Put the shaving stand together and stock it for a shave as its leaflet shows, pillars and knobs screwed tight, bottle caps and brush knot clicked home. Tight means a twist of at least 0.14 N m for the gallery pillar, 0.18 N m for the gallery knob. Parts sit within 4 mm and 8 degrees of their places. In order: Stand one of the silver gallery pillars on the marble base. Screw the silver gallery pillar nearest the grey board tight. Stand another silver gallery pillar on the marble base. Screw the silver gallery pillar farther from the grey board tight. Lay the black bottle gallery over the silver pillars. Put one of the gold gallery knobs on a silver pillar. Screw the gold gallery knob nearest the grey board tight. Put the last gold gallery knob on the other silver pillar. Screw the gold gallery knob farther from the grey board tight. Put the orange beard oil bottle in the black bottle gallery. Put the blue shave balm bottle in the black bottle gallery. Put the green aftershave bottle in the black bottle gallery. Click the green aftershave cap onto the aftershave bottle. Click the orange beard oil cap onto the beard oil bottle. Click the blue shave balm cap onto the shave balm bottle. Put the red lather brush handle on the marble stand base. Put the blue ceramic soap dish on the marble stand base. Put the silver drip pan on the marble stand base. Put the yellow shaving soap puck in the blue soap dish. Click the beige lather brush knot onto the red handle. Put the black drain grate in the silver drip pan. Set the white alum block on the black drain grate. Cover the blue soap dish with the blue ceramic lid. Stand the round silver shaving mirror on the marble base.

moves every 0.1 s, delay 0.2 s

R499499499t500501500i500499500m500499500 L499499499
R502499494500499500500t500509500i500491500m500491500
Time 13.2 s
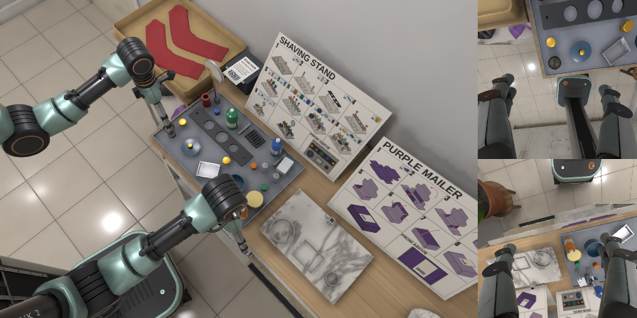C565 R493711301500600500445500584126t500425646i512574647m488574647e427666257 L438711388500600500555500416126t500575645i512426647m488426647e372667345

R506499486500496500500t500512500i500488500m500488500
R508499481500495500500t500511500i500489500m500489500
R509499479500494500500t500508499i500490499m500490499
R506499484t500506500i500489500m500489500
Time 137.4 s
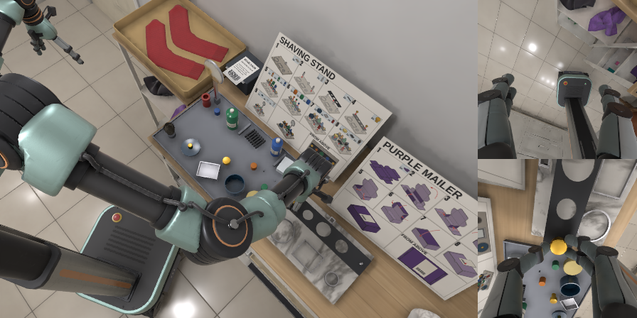C565 R542732325500600500450500414023t500480646i512520646m488519646e490634279 L350711443500600500595500468126t500575645i512426647m488426647e324667369

Ri500502500
R498499499500485500500
R498499499500463500500
R497499500500447500500
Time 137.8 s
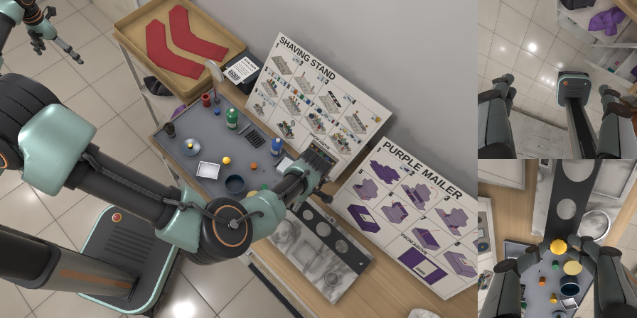C565 R542732325500600500456500410031t500476646i512524646m488523647e490634279 L350711443500600500595500468126t500575645i512426647m488426647e324667369

R497499500500443499500
R498498499500442499500
R498498498500442500500
R498499499500442500500
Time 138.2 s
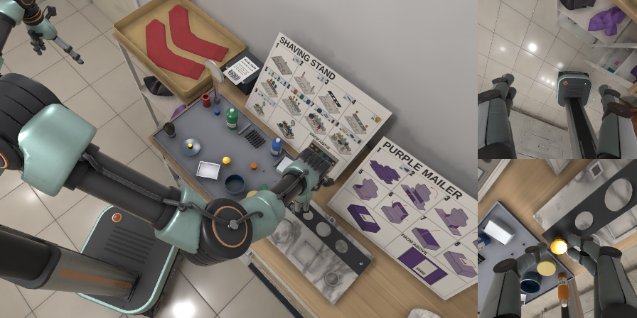C565 R541732325501600500534500406031t500475646i512524646m488524647e489634279 L350711443500600500595500468126t500575645i512426647m488426647e324667369

R498499499500442500500
R499499499500442500500
R499499498500443500500
R499499498500441500500
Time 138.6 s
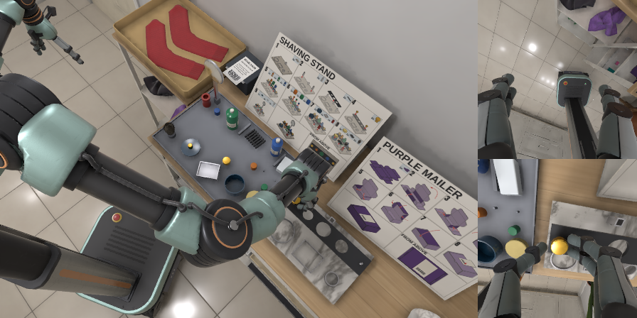C565 R541732325500600500593500463031t500475646i512524646m488524647e489634279 L350711443500600500595500468126t500575645i512426647m488426647e324667369

R499498498500442500500
R499498499500442500500
R499499499500441500500
R499499499500442500500
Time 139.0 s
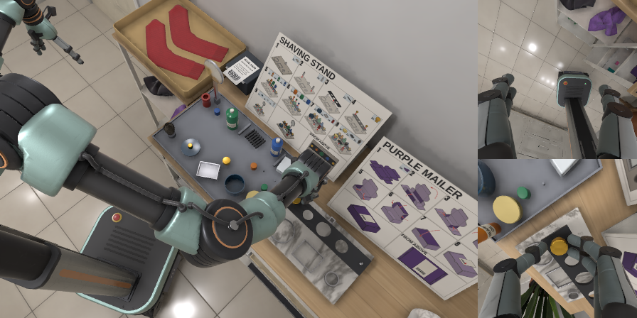C565 R541732325500600500589500546031t500475646i512524646m488524647e490633278 L350711443500600500595500468126t500575645i512426647m488426647e324667369

R500498499500442500500
R500498499500443499500
R500498499500442499500
R499499499500442500500
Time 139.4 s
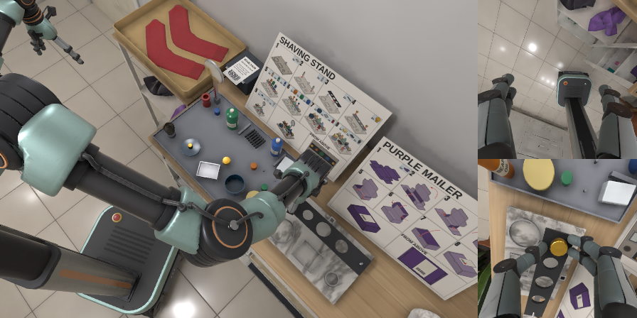C565 R541732324500600500524500597031t500475646i512524646m488524647e490633278 L350711443500600500595500468126t500575645i512426647m488426647e324667369

R500499499500442500500
R500499500500441500500
R500498500500441500500
R499498500500442500500
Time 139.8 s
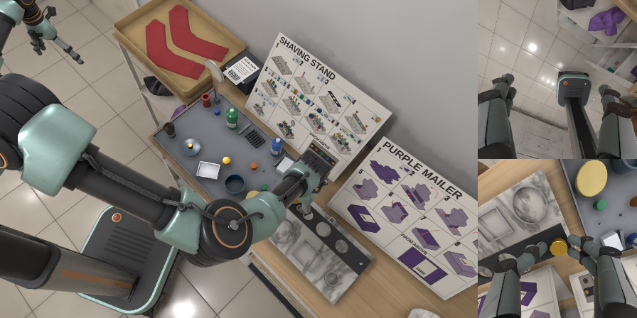C565 R542732324500600500443500582031t500475646i512524646m488524647e490634279 L350711443500600500595500468126t500575645i512426647m488426647e324667369

R499498500500441499500
R499499500500442499500
R499499500500441500500t500506499i500495500m500495500
R498499501500442500500
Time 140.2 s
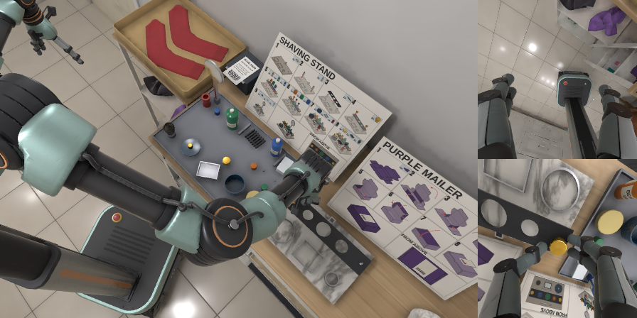C565 R542732325500600500401500512031t500475646i512524646m488524647e490634279 L350711443500600500595500468126t500575645i512426647m488426647e324667369

R498498501500450500500t500506500m500495500
R498499499500472500500t500505500i500495500m500495500
Rt500499500i500495500m500495500
R498499499t500503499i500498500m500498500
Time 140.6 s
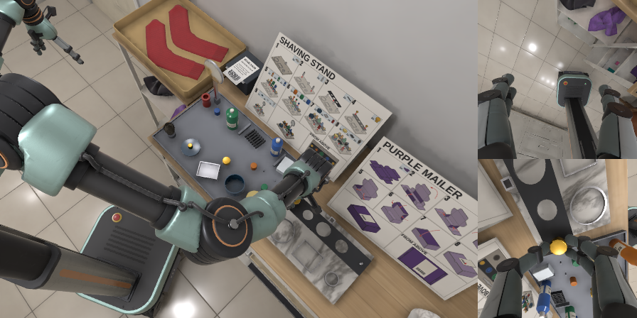C565 R542732325500600500414500448021t500481646i512519647m488518647e489634279 L350711443500600500595500468126t500575645i512426647m488426647e324667369

Rt500514495i500492497m500492497
R499499499500509499500t500524490i500485494m500485494
R499499499500530500500t500528486i500481492m500481492
R499499498500549500500
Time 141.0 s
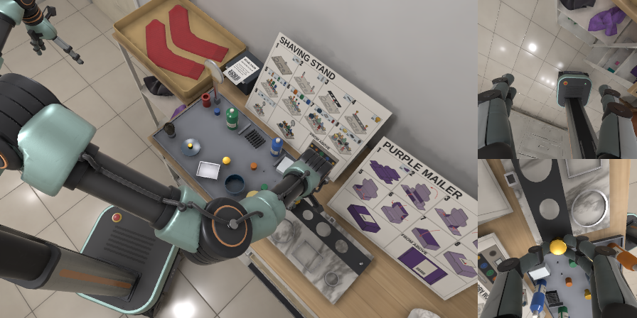C565 R542732325500600500412500452018t500482646i512517646m488517646e489634279 L350711443500600500595500468126t500575645i512426647m488426647e324667369

R498498498500558500500i500480492m500480492
R498498498500559500500
R498498498500559500500
R497498498500558500500
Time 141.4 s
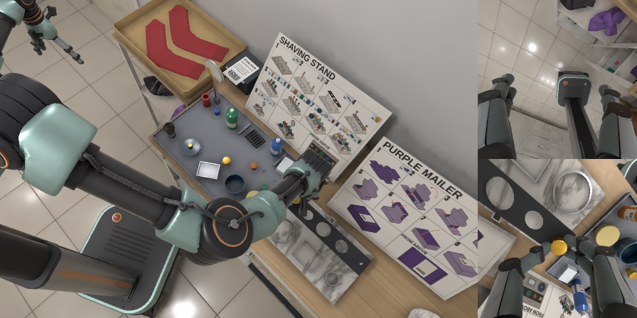C565 R542732325500600500403500526017t500483645i512517646m488516646e490634279 L350711443500600500595500468126t500575645i512426647m488426647e324667369

R497498498500559500500
R497498499500559500500
R497498499500558500500
R497498499500558500500
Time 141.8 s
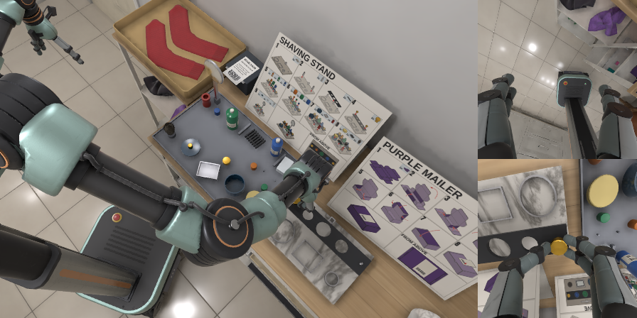C565 R542733324500600500456500590017t500483645i512517646m488516646e490634279 L350711443500600500595500468126t500575645i512426647m488426647e324667369

R497498499500559500500
R497498500500558500500
R497498500500559500500
R497498500500557500500
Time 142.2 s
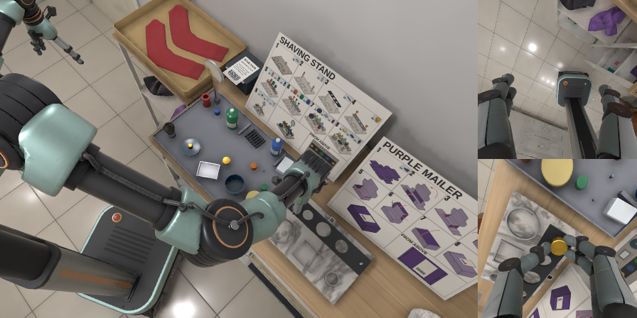C565 R541733324500600500539500592017t500483645i512517646m488516646e490634278 L350711443500600500595500468126t500575645i512426647m488426647e324667369

R497498500500558500500
R497498501500558500500
R498498501500559500500
R498498501500558500500
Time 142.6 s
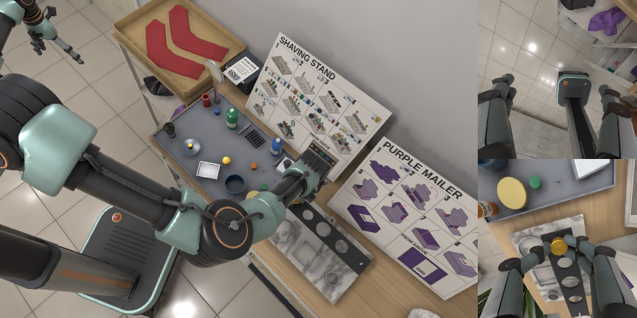C565 R541733325500600500595500532017t500483645i512517646m488517646e489634278 L350711443500600500595500468126t500575645i512426647m488426647e324667369

R498498501500559500500
R499498500501559500500
R499498500501558500500
R499498500500559500500
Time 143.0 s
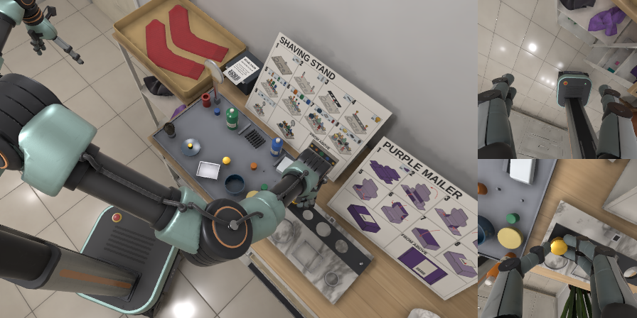C565 R541733325500600500587500451017t500483645i512517646m488516646e489634279 L350711443500600500595500468126t500575645i512426647m488426647e324667369

R499498500500559500500
R499498500500558500500
R499498500500558500500
R500498499500559500500
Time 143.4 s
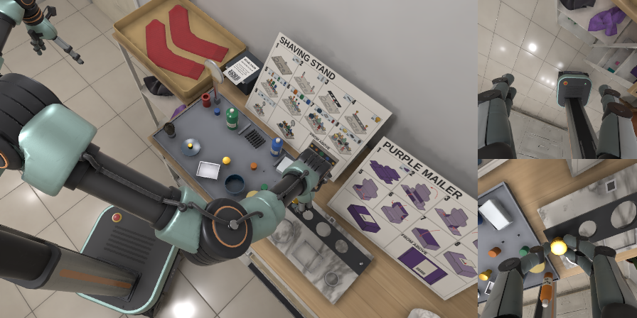C565 R541733325500600500521500402017t500483645i512517646m488516646e489634279 L350711443500600500595500468126t500575645i512426647m488426647e324667369

R499498499500555500500t500520491i500485494m500485494
R499498499500535500500t500507497i500495498m500495498
R499497499500513500500t500499500i500501500m500501500
Rt500498500i500502500m500502500
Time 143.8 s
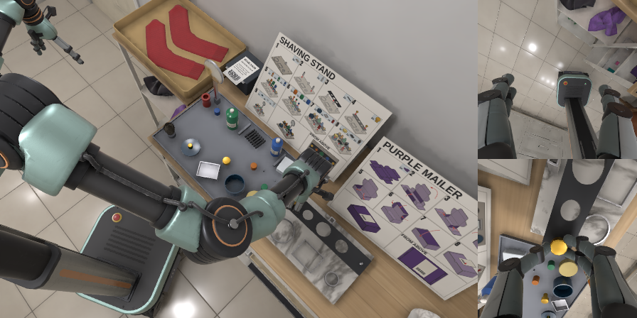C565 R542733325500600500452500413018t500482645i512518646m488517646e489635280 L350711443500600500595500468126t500575645i512426647m488426647e324667369

Rt500497500i500503500m500503500
Rt500497500i500504500m500504500
Rt500496500i500504500m500505500
hold
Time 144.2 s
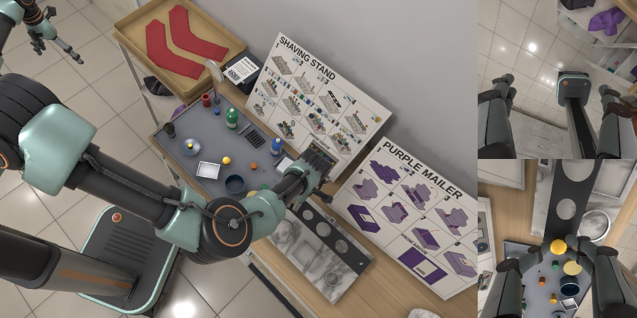C565 R542732325500600500450500413024t500479645i512521647m488520647e489634279 L350711443500600500595500468126t500575645i512426647m488426647e324667369

R498499499500491499500m500502500
R498499500500470499500
R498499500500451500500
R498499500500443500500
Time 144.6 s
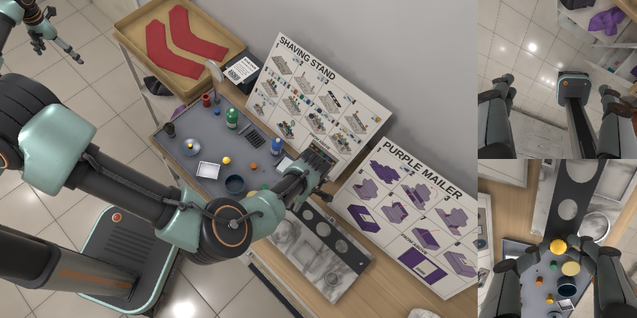C565 R542732325501600500466500406030t500476645i512524647m488523647e489634279 L350711443500600500595500468126t500575645i512426647m488426647e324667369

R497499499500441500500
R498498499500441500500
R498498498500442500500
R498499498500441500500
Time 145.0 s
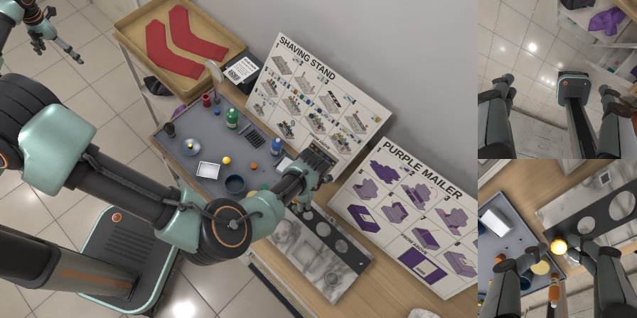C565 R541732325500600500547500412031t500476645i512524647m488523647e489634279 L350711443500600500595500468126t500575645i512426647m488426647e324667369

R498499499500442500500
R499499499500441500500
R499499499500443500500
R499499498500443500500
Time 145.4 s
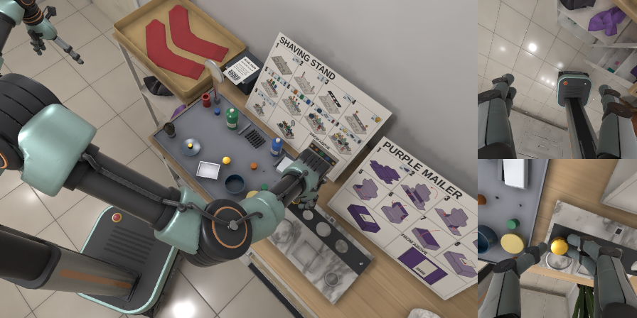C565 R541733325500600500598500479031t500476645i512524647m488523647e489634279 L350711443500600500595500468126t500575645i512426647m488426647e324667369

R499498498500443500500
R499498498500441500500
R499498499500441500500
R500499499500442500500
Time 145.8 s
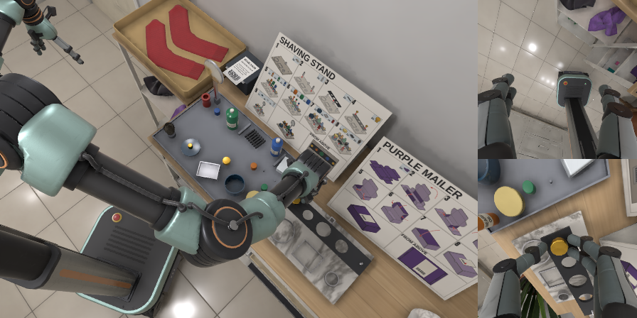C565 R541733325500600500581500559031t500476645i512524647m488523647e489634278 L350711443500600500595500468126t500575645i512426647m488426647e324667369

R500499499500442500500
R500499499500442500500
R500498499500441500500
R499498499500441499500
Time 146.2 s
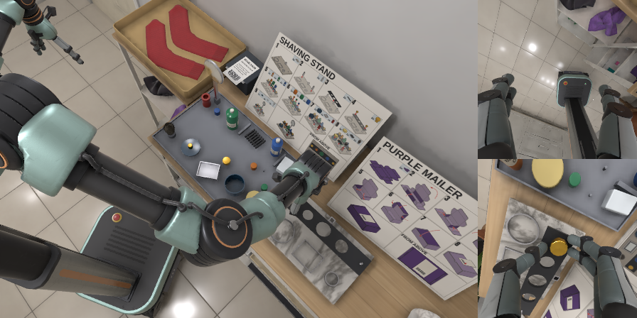C565 R541733324500600500510500599031t500476645i512524647m488523647e489634279 L350711443500600500595500468126t500575645i512426647m488426647e324667369

R499498500500443499500
R500499500500442500500
R500499500500442500500
R499499500500441500500
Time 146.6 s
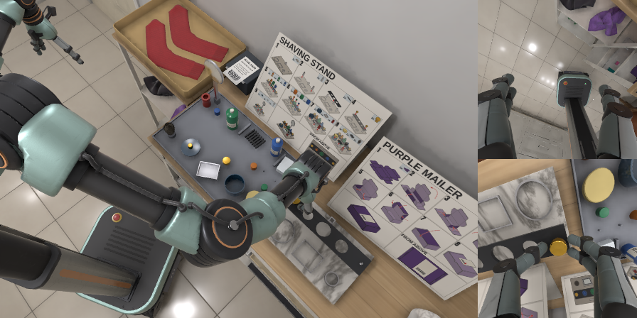C565 R542733324500600500432500573031t500476645i512524647m488523647e489634279 L350711443500600500595500468126t500575645i512426647m488426647e324667369

R499498500500443500500
R499498500500443500500t500505500i500495500m500495500
R498499500500442499500
R498499500500446499500t500505500i500495500m500495500
